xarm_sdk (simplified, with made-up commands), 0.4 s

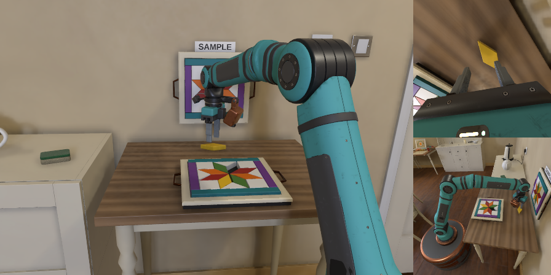R 885 -72 59, -1 0 -100, 63 -78 -1, 54. Base. Camera -121 414 424, 86 -39 -31, -41 -91 1
arm.set_servo_cartesian([885.3, -72.0, 59.4, -179.6, 0.2, 39.1])
arm.set_gripper_position(417)
base.move(0.0, 0.0, 0.0)

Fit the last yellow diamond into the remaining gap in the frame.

arm.set_servo_cartesian([911.7, -82.3, 48.3, -180.1, 0.3, 40.5])
base.move(0.1, 0.0, 0.0)
